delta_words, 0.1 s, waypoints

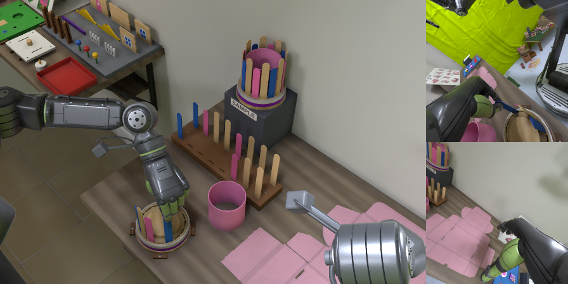R 218 616 320, 0 100 0, 71 0 70, 96, tips 15 -12 123, 21 106 124, 4 106 125, -13 107 122, -28 104 102. L -105 881 598, 6 99 -10, -47 12 87, 0, tips 15 -43 124, 17 -55 125, 6 -45 63, -10 -43 56, -22 -42 50. Base. Camera 1015, 0 73 68, 100 0 0

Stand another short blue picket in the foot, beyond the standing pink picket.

R right 0 L left 1 down 9 near 1 ccw 1 open 1t501491496i501510496r500500500l501501501 B500500500
